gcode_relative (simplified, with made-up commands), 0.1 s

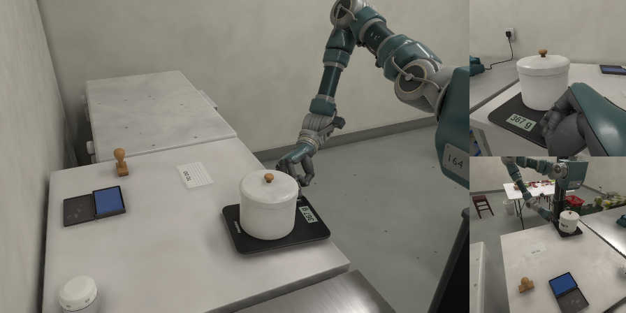R 293 -261 40, 21 69 -69, 95 2 31, 0, tips 21 44 80, 17 47 124, 6 44 75, -10 40 66, -22 39 60. Camera 722 382 581, -32 -80 -50, -93 37 0

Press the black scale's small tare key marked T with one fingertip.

G91 G1 X0.2 Y-1.1 Z-1.3 A0.0 B0.0 C0.0 S0.4
